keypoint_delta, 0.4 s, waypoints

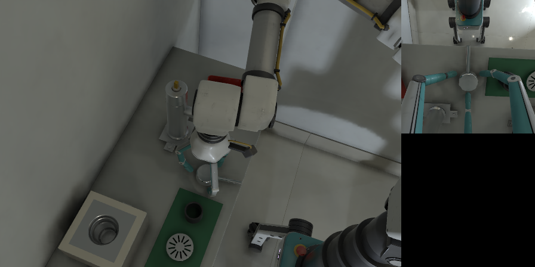R 46 823 369, 0 100 1, -75 0 -66, 65, tips 0 -39 199, 34 19 199, -34 19 199. Base. Camera 840, 3 86 50, 100 -4 0

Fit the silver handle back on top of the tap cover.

R500501501482500484518499515t500513500i489494500m511494500 B500500500
